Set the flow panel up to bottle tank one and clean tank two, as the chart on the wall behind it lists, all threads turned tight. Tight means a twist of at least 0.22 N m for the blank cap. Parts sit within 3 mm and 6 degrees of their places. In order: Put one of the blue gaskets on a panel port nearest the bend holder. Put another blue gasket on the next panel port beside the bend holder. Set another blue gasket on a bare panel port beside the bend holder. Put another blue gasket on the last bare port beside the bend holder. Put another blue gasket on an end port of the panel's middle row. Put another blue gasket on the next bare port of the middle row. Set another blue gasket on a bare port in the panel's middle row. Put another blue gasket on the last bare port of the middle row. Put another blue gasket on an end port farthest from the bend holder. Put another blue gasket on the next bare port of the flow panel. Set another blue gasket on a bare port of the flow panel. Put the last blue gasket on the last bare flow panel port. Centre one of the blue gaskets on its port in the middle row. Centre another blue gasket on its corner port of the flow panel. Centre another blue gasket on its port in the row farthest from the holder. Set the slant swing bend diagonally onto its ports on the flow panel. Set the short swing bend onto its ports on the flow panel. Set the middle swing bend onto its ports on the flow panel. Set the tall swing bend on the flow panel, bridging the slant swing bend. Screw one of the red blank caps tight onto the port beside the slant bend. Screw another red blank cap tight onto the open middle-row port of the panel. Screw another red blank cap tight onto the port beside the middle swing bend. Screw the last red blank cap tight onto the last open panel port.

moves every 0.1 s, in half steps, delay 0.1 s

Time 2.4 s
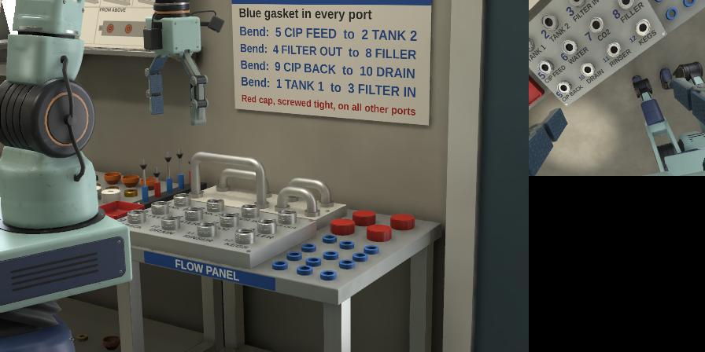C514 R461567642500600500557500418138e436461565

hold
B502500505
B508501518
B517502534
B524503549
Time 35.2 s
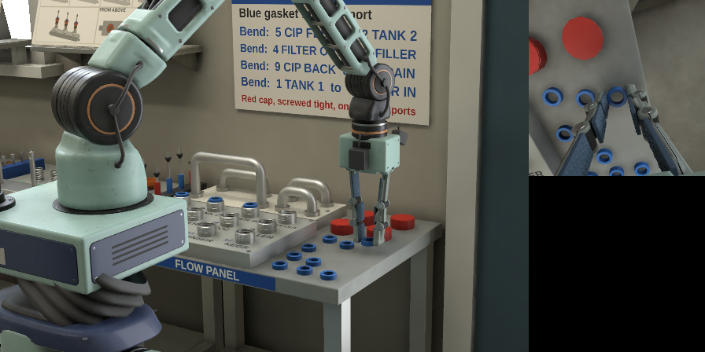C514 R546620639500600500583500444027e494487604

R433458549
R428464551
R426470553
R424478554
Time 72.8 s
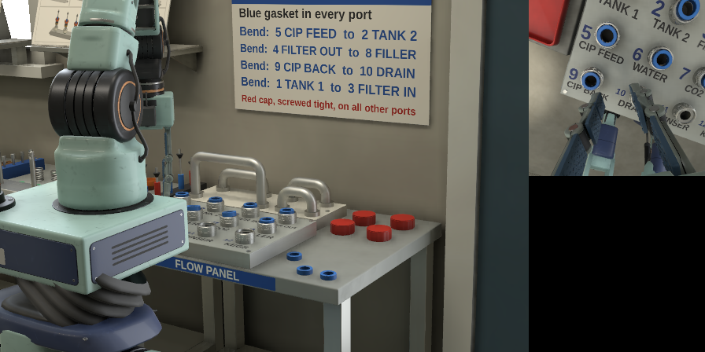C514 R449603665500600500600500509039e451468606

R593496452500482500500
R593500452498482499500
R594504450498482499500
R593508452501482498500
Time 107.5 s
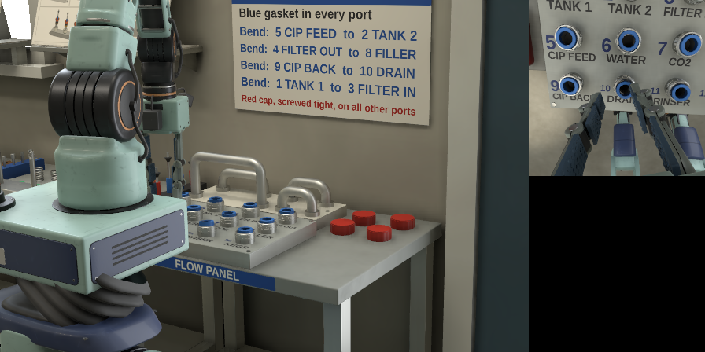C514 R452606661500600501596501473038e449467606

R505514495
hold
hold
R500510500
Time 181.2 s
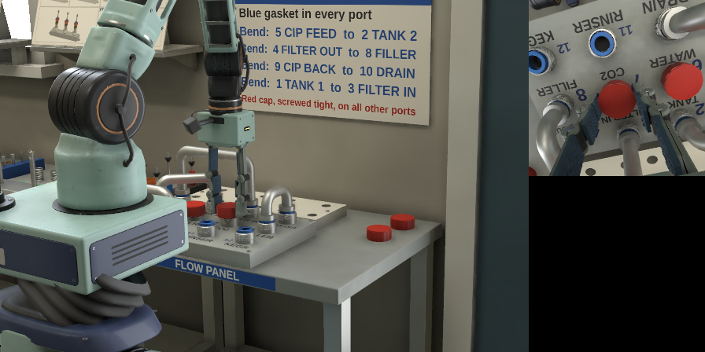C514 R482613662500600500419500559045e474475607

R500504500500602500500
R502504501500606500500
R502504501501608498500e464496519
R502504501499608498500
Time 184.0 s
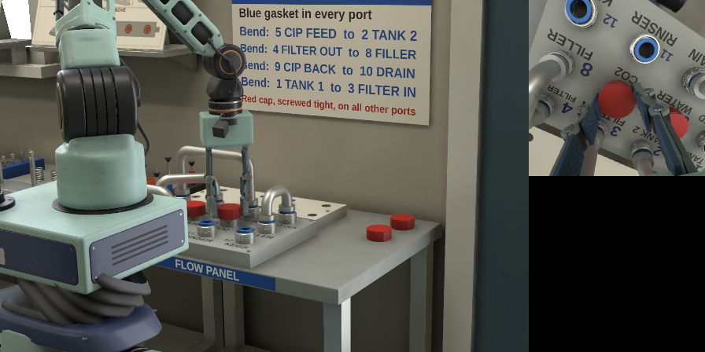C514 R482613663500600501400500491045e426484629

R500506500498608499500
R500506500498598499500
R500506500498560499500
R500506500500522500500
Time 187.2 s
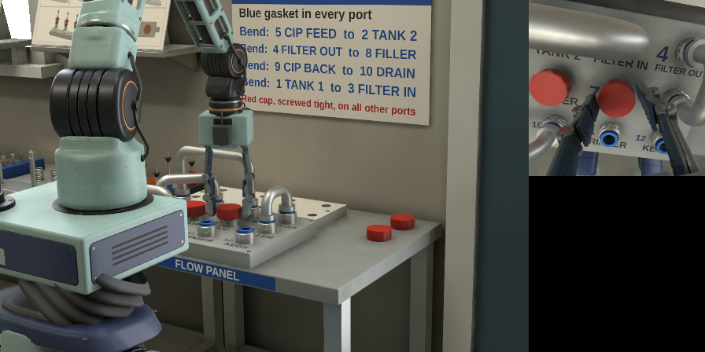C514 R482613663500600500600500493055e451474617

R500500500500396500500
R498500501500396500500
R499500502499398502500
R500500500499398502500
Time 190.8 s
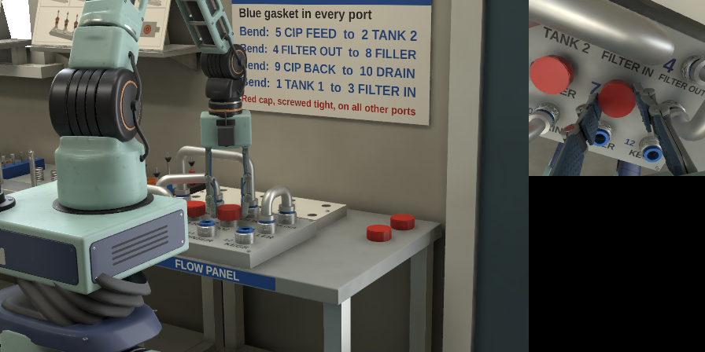C514 R482614663500600500599500483046e451474617

R501502498500602500500
R501502498500604500500
R501502498498606499500
R501502498498604499500e464512517
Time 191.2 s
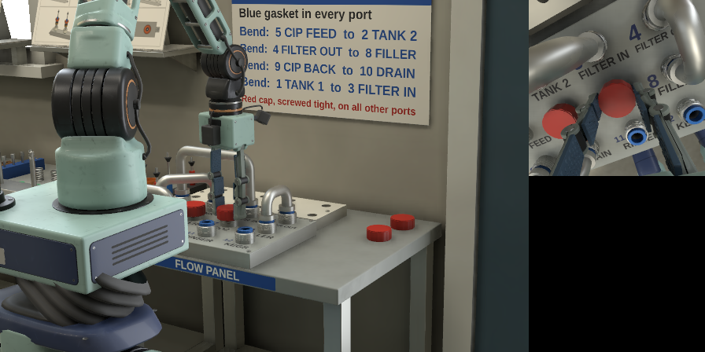C514 R482614663500600500565500424046e447475620

R501502498500604500500
R501502498498604499500
R501502498498604499500
R501502498498604499500
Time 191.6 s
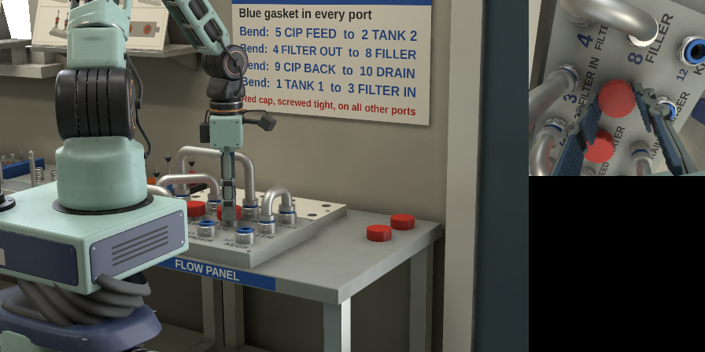C514 R482614663500600500491500400046e440477623

R498502499498606499500e459520522
R498502499498606499500
R498502499498604499500
R500502500498604499500
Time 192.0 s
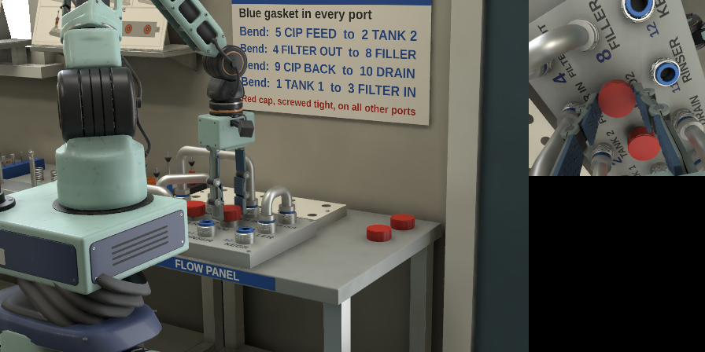C514 R482614663500600501416500445045e430482627

R500502500498604499500
R500502500498606499500
R500502500498604499500e458534524
R500502500498606499500
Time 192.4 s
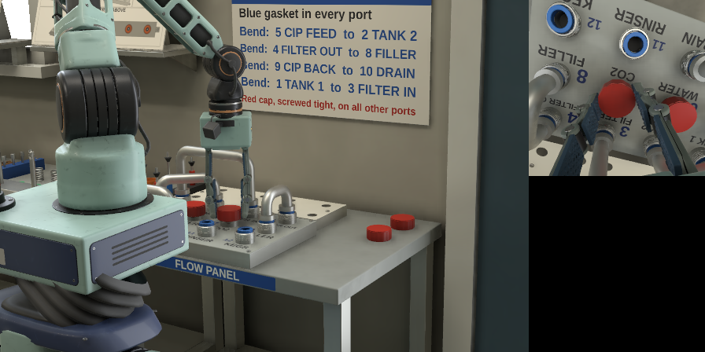C514 R482614663500600501402500522046e422487632

R500502500498598499500
R500502500498562499500
hold
hold
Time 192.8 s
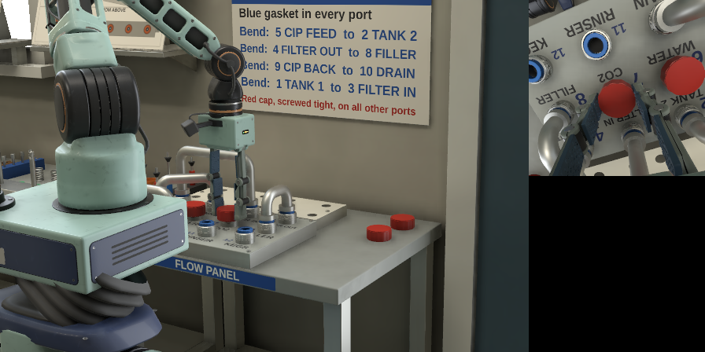C514 R482614663500600500423500564046e417491634

hold
R500502500500500500510
R500502500500500500509
hold
hold
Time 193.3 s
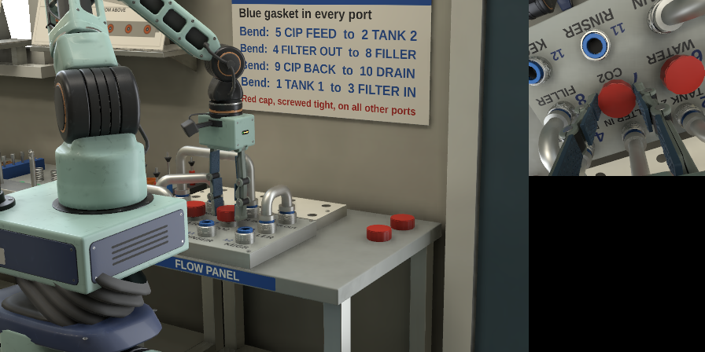C514 R482614663500600500423500564055e417491634

R500498500500476500500
R500498500500434500500
R500500500500406500500
R500500500499398502500
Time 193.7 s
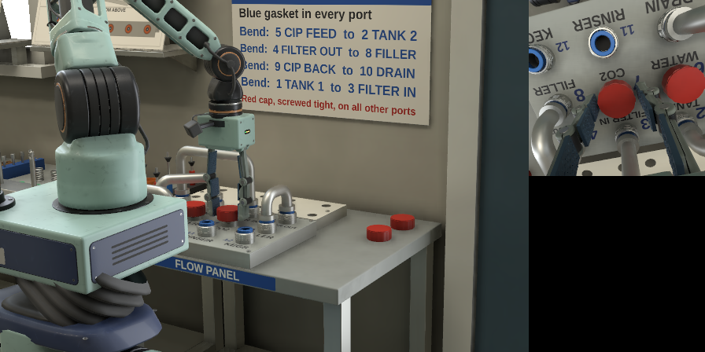C514 R482614663500600500406500535055e421488632

R500498500499398502500e531478485
R500498500502398501500
R500500500502396501500
R502500499500398500500
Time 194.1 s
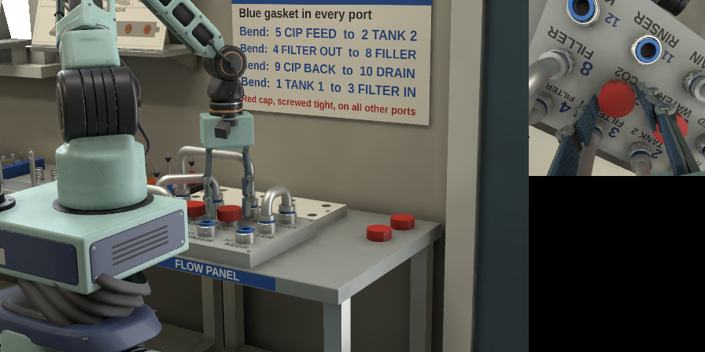C514 R482614663500600500405500469055e427484629

R502500501500398500500
R500500500500398500500
R500500500499398502500
R500500500499398502500
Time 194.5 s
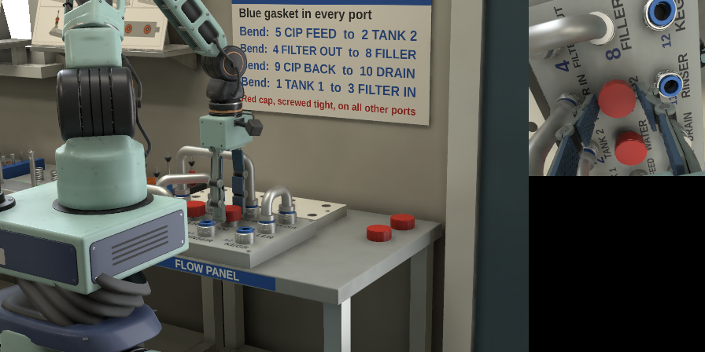C514 R482614663500600500455500411055e435479626

R500498500502398501500e529488485
R501498498502398501500
R501500498499398502500
R502500501499398502500
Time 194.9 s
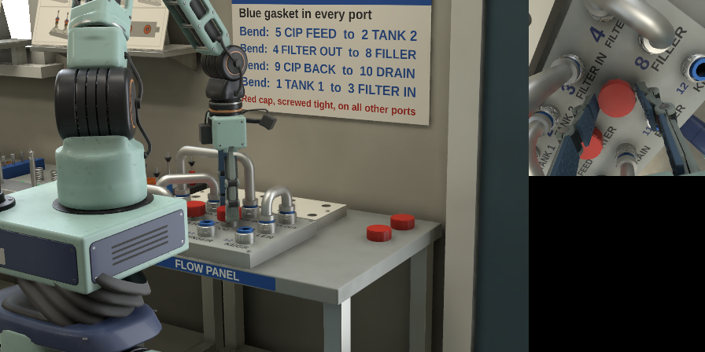C514 R482614662500600500540500408055e444476621

R499500502500396500500
R498500499500398500500
R500500500500398500500
R500498500501398502500
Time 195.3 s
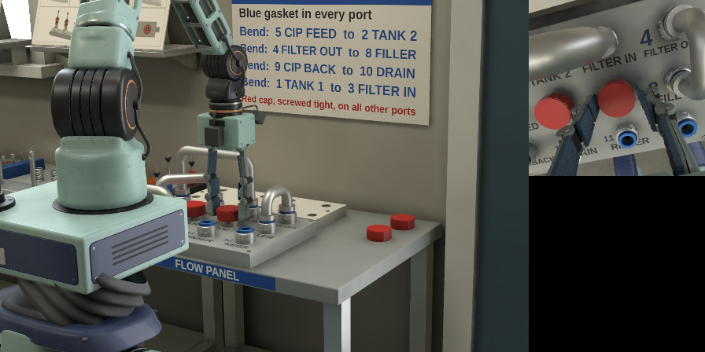C514 R482614663500600500593500464055e451475618

R500500500499398502500
R500500500500396500500
R500500500502396501500
R498500499500398500500e523498490
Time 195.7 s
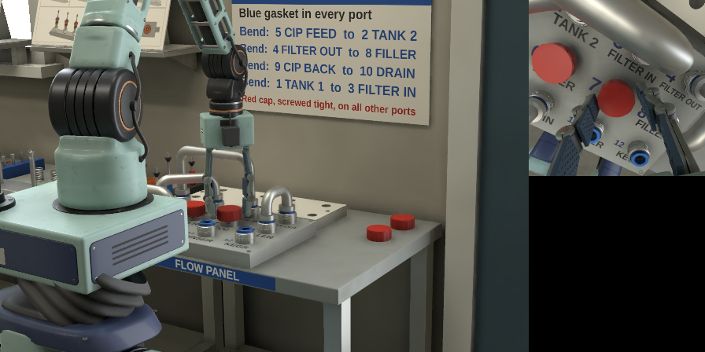C514 R482614663500600500591500541055e458474615

R500500500500398500500
R499500502499396502500
R500500500499398502500
R500500500502398501500
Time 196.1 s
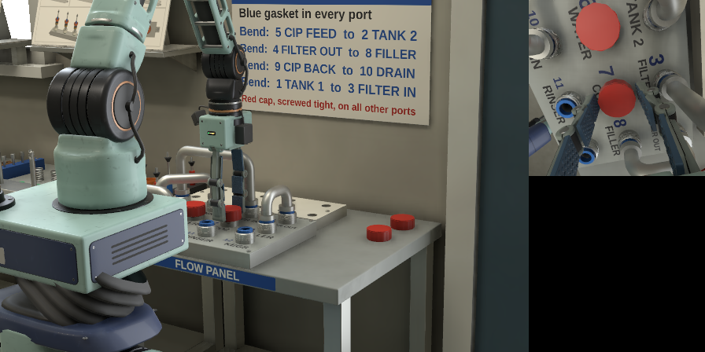C514 R482614663500600500535500594055e464474612

R498500499502398501500e522502487
R498500499500398500500
R500502500500396500500
R500500500499398502500
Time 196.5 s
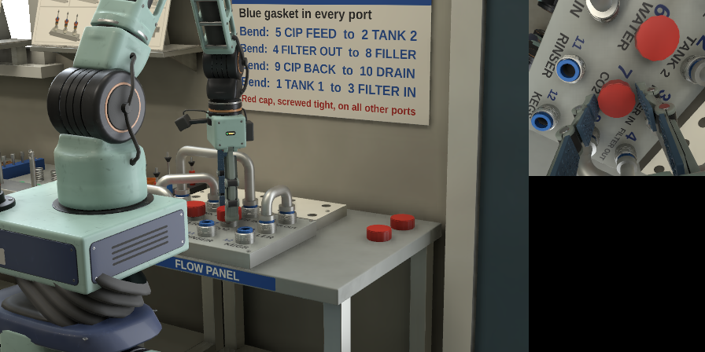C514 R482614663500600500468500595055e468474610

R500500500499414502500
R500500500502442501500
R500500500500468500500
R500500500500488500500
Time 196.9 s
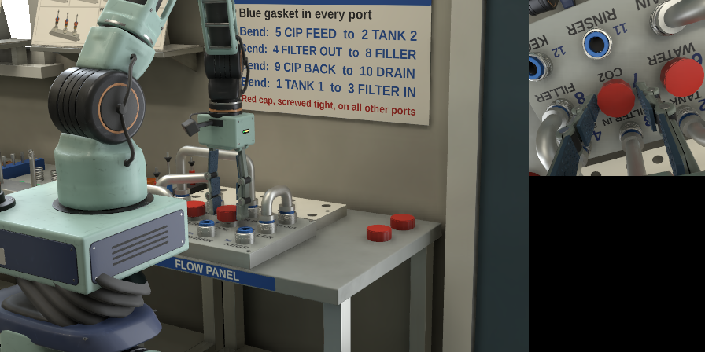C514 R482614663500600500419500558055e474476608

hold
hold
R500500500500502500484
hold
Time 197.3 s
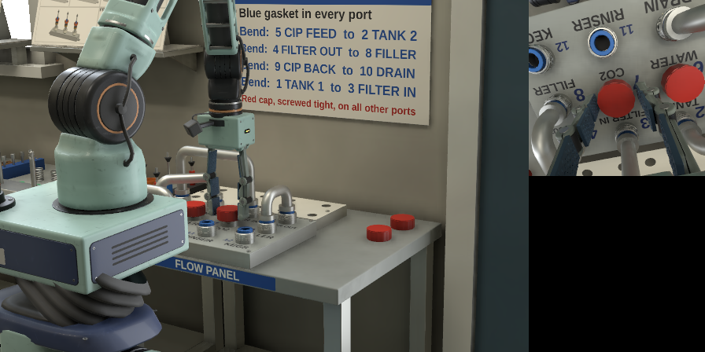C514 R482614663500600500415500553055e474476608

hold
hold
hold
hold
R498500499500524500500
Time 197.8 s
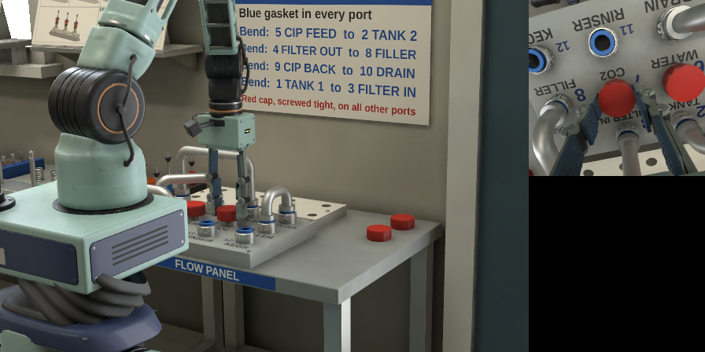C514 R482614663500600500416500554045e474476608

R498500499500566500500
R500500500500594500500
R500500500500604500500
R500500500500606500500
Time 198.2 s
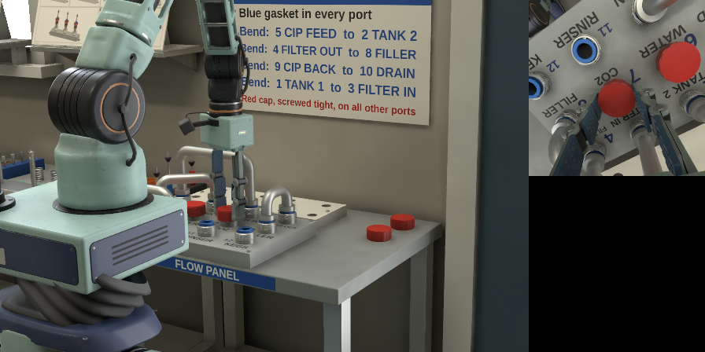C514 R482614663500600500454500589045e469475610

R500500500498606499500e462496517
R500500500498606499500
R500500500498606499500
R500500500498604499500
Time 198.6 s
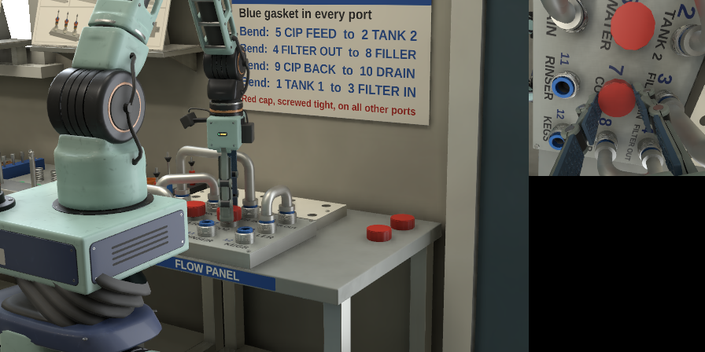C514 R482614663500600500533500594045e462474613

R500500500498604499500
R500500500498606499500
R500500500498604499500
R500500500498604499500
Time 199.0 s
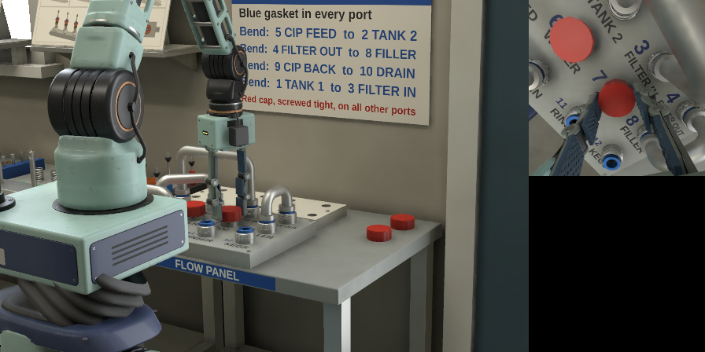C514 R482614663500600500586500551045e457474615

R500500500500604500500
R500500500500606500500e466504518
R500500500500606500500
R501500498498604499500
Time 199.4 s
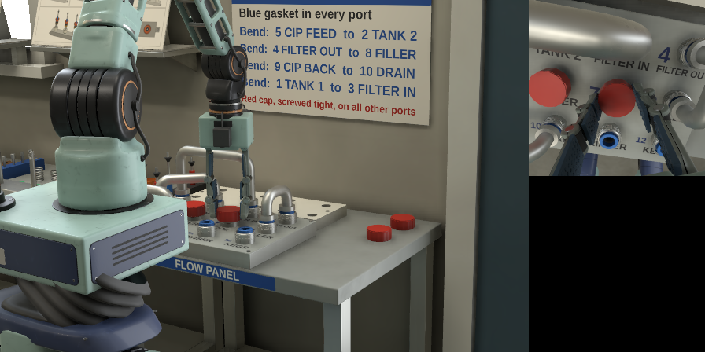C514 R482614663500600500597500474045e451475618

R501502498498604499500
R501502498498606499500
R501502498498606499500
R501502498499604498500
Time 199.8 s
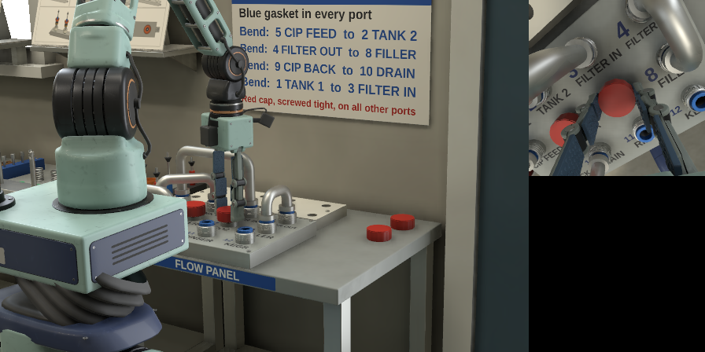C514 R482614663499600500549501413045e444476622

R501502498499604498500
R500502500498604499500e457520522
R500502500498604499500
R500502500496604499500
